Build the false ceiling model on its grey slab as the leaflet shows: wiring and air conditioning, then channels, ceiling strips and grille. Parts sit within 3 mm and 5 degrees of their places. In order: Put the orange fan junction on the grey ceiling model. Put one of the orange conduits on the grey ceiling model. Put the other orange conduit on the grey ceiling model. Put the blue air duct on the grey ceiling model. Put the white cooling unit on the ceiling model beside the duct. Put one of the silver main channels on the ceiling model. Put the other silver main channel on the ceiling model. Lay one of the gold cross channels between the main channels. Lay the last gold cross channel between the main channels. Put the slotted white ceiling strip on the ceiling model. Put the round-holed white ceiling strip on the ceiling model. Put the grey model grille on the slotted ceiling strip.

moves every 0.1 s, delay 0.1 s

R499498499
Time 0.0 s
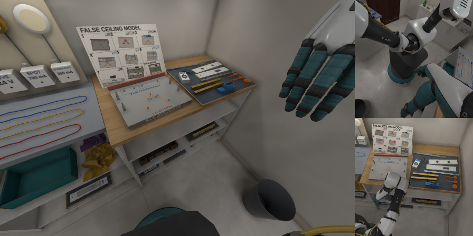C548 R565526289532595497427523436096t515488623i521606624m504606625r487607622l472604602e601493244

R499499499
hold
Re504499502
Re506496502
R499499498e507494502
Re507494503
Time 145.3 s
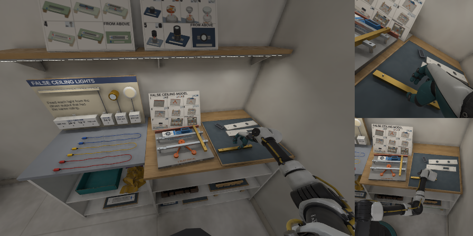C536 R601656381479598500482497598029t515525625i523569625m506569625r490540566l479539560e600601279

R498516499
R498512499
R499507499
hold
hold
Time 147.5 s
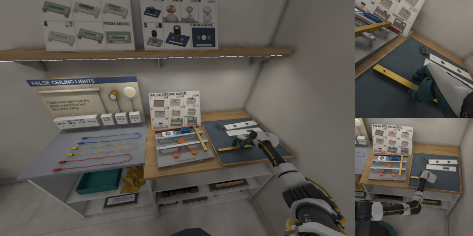C536 R601660381479598500482497598014t514534625i522563625m503563624r490540566l479539560e598604280

R498481499
R498485498
hold
R499495499
hold
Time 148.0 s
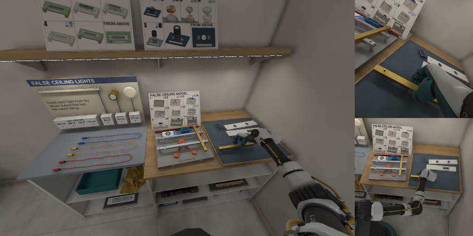C536 R601656381479598500482497598014t514534625i522563625m503563624r490540566l479539560e600601279

hold
hold
R497490498
R494483498500499500500
R488475497500496500500
R479473496500493500500
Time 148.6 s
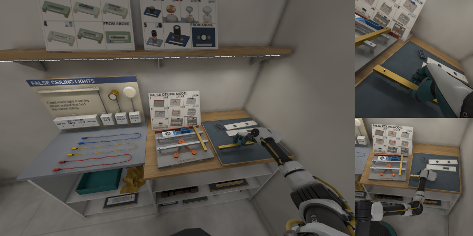C536 R599652381479598499481497598014t514534625i522563625m503563624r490540566l479539560e602599278

R465476495500489500500
R453480495500486500500
R445485494500483500500
R441487494500482500500
R439489493500482501500
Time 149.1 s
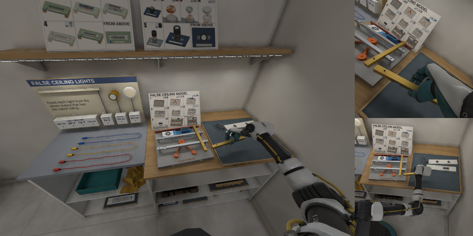C536 R579643379480598495460497592014t514534625i522563625m503563624r490540566l479539560e599602280

R439490493500482501500
R439491493500481500500
R440491493500481500500
R440492493500481500500
R439493493500481500500
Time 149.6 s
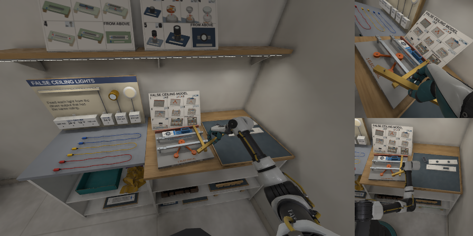C536 R549639376482598489433497574014t514534625i522563625m503563624r490540566l479539560e581613288

R440494493500481500500
R439495493500482500500
R439496493500482500500
R439497493500481500500
R440498493500481500500
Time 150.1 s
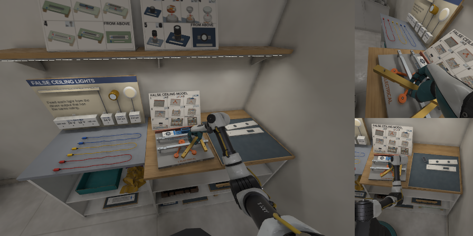C536 R523638373487598484415497552014t514534625i522563625m503563624r490540566l479539560e560618295

R440499492500481500500
R439500492500482500500
R439500492500482500500
R441501493500482500500
R446501493500483500500
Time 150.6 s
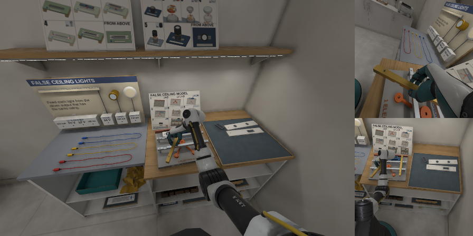C536 R490639369493598480402497519014t514534625i522563625m503563624r490540566l479539560e527613302

R453501494501486500500
R461501495501488500500
R472501496501491500500
R480500496500494500500
R489499497
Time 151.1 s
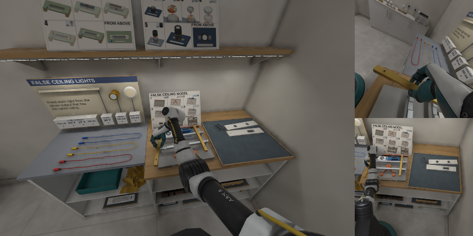C536 R472641367498598479400497499014t514534625i522563625m503563624r490540566l479539560e515605304

hold
hold
hold
B501496502
B504486509
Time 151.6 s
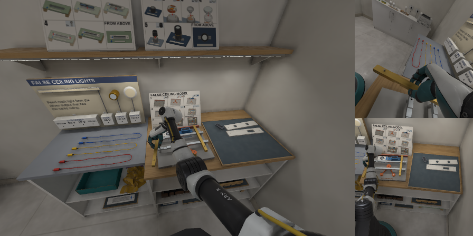C536 R470641367498598479400497497014t514534625i522563625m503563624r490540566l479539560e513604305

B508472518
B512459526
R505499502500500501500 B514450531
R503498501 B516445534
B515447533
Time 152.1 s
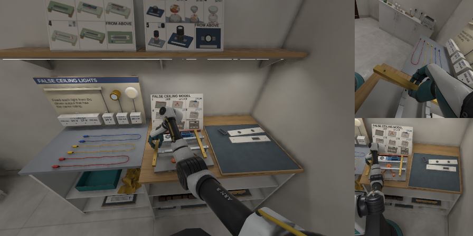C536 R470641367498598479400497497014t514534625i522563625m503563624r490540566l479539560e513604305

B514452530
B511463524
B507476515
B502491506
hold
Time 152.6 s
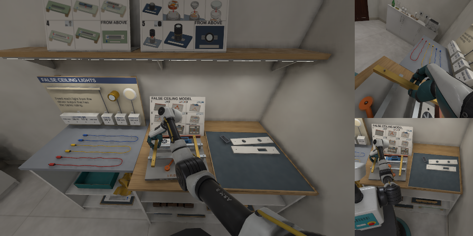C537 R468641366497598479400497497014t514534625i522563625m503563624r490540566l479539560e510604302

hold
hold
hold
hold
hold
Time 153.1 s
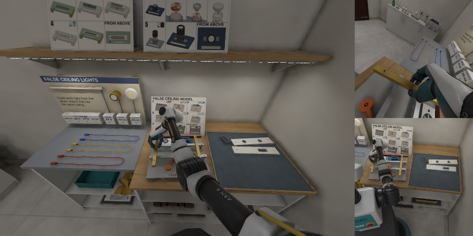C536 R470641367498598479400497497014t514534625i522563625m503563624r490540566l479539560e513604305

hold
hold
hold
hold
R503501500
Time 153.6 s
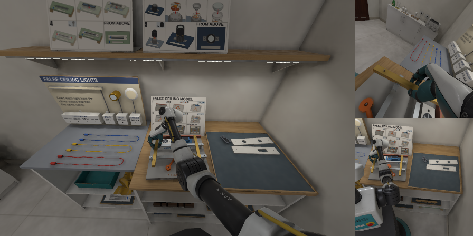C536 R469641367498598479400497497014t514534625i522563625m503563624r490540566l479539560e513604305

R505504500
R504507499
R502508499
R500505499
hold
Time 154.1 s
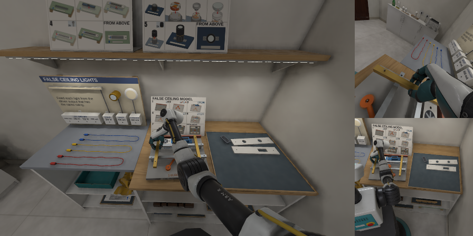C536 R471645367498598479400497497014t514534625i522563625m503563624r490540566l479539560e514605305

hold
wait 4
R500500498500499499500
R500502498499499498500
R499505498
R499506499
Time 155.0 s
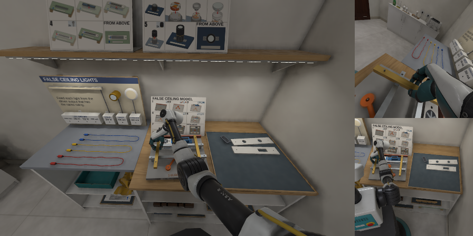C536 R471646367499598478400498496014t514534625i522563625m503563624r490540566l479539560e514604305

R500508499
R500508499
hold
hold
R500498498
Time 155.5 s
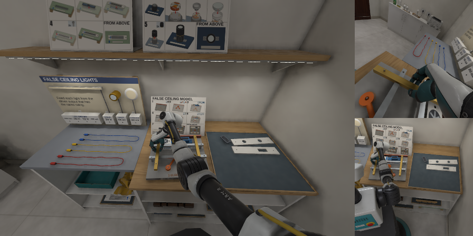C536 R471650367500598478400499496014t514534625i522563625m503563624r490540566l479539560e514604305

hold
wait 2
Rt500506498i500498499m500497498
Rt501500500i500499500m500499500
R500497499t500498500i500502500m500502500
R500495499t500496500i500504500m500504500
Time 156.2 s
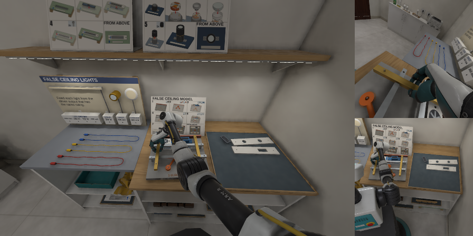C536 R471650367499598478400499496016t514533625i522564625m503564624r490540566l479539560e514604305

R500488499t500486499i500511500m500511500
R502481499t500476499i500522500m501524501
R515477500500504500500t501475499i501522500m502523501
R531479500501509500500i501513500m503513501
R547488501501514500500
